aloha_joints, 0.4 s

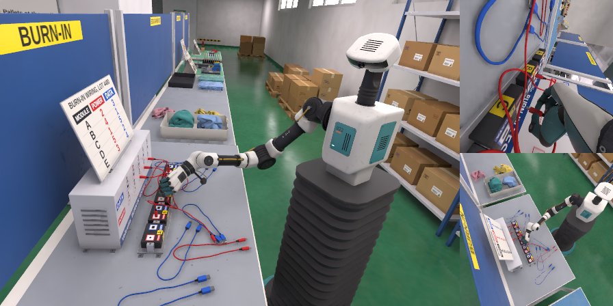R joints 19 29 82 51 -37 -97, 627 -423 926, 76 -43 -48, 49 87 0, 1, tips 18 35 106, 19 56 107, 7 45 62, -10 43 56, -22 42 51. Torso joints 402. Base. Camera 945 538 1619, -51 -73 -44, -84 54 8
[0.324, 0.499, 1.437, 0.887, -0.645, -1.687, 0.01, 0.018, 0.035, 0.106, 0.019, 0.056, 0.107, 0.007, 0.045, 0.062, -0.010, 0.043, 0.056, -0.022, 0.042, 0.051, 0.402, 0.000, 0.000, 0.000]

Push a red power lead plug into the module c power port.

[0.297, 0.489, 1.430, 0.923, -0.550, -1.779, 0.00, 0.019, 0.042, 0.103, 0.020, 0.048, 0.103, 0.007, 0.045, 0.062, -0.011, 0.043, 0.055, -0.022, 0.042, 0.051, 0.402, 0.000, 0.000, 0.000]
